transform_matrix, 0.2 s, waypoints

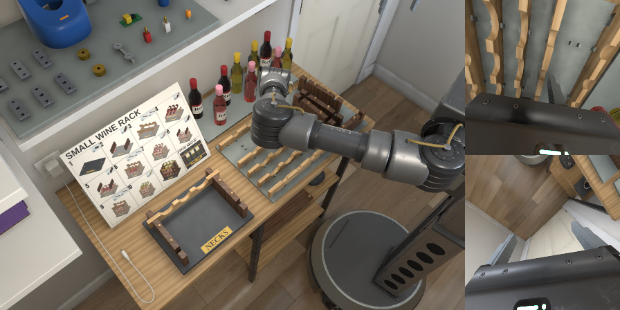R 431 -420 291, 0 0 -100, 68 74 0, 110. L 539 188 65, -1 0 -100, 98 -18 -1, 22. Base. Camera 135 903 1216, 34 -42 -84, -78 -62 0
right matrix: -0.735 0.678 0.000 0.431 0.678 0.735 0.001 -0.420 0.000 0.001 -1.000 0.291; gripper: 0.110
left matrix: 0.178 0.984 -0.009 0.539 0.984 -0.178 0.000 0.188 -0.001 -0.009 -1.000 0.065; gripper: 0.022
base: 0.000 0.000 0.000

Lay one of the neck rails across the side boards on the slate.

right matrix: -0.735 0.678 0.000 0.431 0.678 0.735 0.001 -0.420 0.001 0.001 -1.000 0.291
left matrix: 0.179 0.984 -0.008 0.539 0.984 -0.179 -0.001 0.186 -0.002 -0.008 -1.000 0.043
